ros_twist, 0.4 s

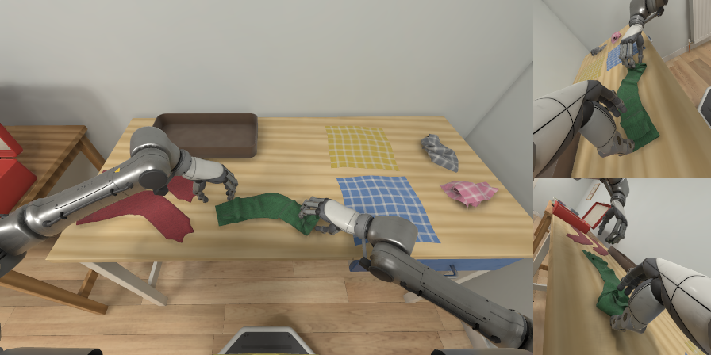R 468 -135 853, 30 39 -87, 52 69 50, 48, tips 13 19 134, 25 83 135, 6 84 135, -11 83 132. L 507 144 927, 0 1 -100, -29 96 1, 52, tips 13 -17 134, 25 -85 136, 7 -85 135, -12 -85 131. Base. Head 0 50. Camera 131 0 1467, 64 0 -77, 0 -100 0

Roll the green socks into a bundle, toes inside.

right_twist: {linear: {x: 0.003, y: 0.005, z: -0.007}, angular: {x: 0.00, y: 0.00, z: 0.00}}
right_gripper: {position: 0.017}
right_thumb: {thumb_x: 0.005, thumb_y: 0.032, thumb_z: 0.000}
right_index: {index_x: 0.000, index_y: -0.036, index_z: 0.000}
right_middle: {middle_x: 0.000, middle_y: -0.036, middle_z: 0.000}
right_ring: {ring_x: 0.000, ring_y: -0.036, ring_z: -0.002}
left_twist: {linear: {x: 0.000, y: 0.000, z: 0.000}, angular: {x: 0.00, y: 0.00, z: 0.00}}
left_gripper: {position: 0.052}
left_thumb: {thumb_x: 0.000, thumb_y: 0.000, thumb_z: 0.000}
left_index: {index_x: 0.000, index_y: 0.000, index_z: 0.000}
left_middle: {middle_x: 0.000, middle_y: 0.000, middle_z: 0.000}
left_ring: {ring_x: 0.000, ring_y: 0.000, ring_z: 0.000}
cmd_vel: {linear: {x: 0.000, y: 0.000}, angular: {z: 0.000}}
head: {pan: 0.00, tilt: 0.00}
